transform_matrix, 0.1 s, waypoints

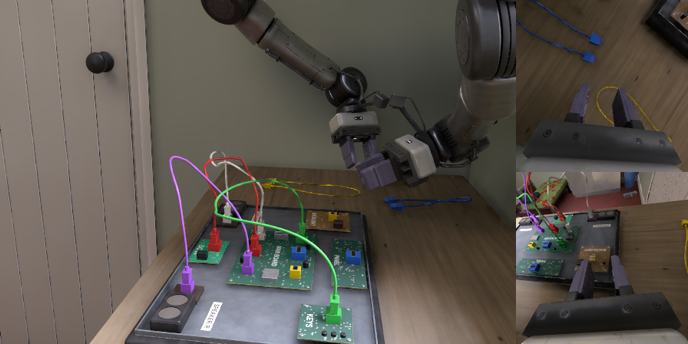R 236 0 102, -70 59 -40, 65 76 0, 30. L 401 130 75, -25 -49 -84, -89 45 0, 39. Base. Camera -476 -478 344, 66 70 -27, 73 -68 1
right matrix: -0.306 0.646 -0.699 0.236 0.262 0.763 0.591 0.000 0.915 -0.003 -0.402 0.102; gripper: 0.030
left matrix: -0.373 -0.895 -0.245 0.401 -0.751 0.446 -0.487 0.130 0.545 0.002 -0.838 0.075; gripper: 0.039
base: 0.000 0.000 0.000

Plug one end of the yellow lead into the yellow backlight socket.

right matrix: -0.306 0.646 -0.699 0.235 0.262 0.763 0.591 0.000 0.915 -0.003 -0.403 0.102
left matrix: -0.448 -0.847 -0.286 0.396 -0.714 0.531 -0.456 0.128 0.538 0.000 -0.843 0.071; gripper: 0.021
base: 0.000 0.000 -0.001
